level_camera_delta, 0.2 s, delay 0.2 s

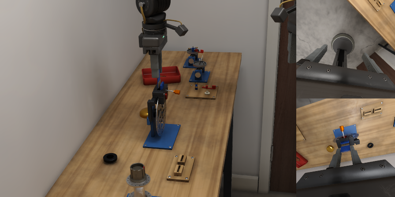R -3 497 1242, 0 100 0, -24 0 -97, 29. L 332 390 954, 0 100 0, -19 0 98, 110. Camera 719, -2 43 90, 100 6 0

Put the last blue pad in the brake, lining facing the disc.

R497524501499500501471 L500500500
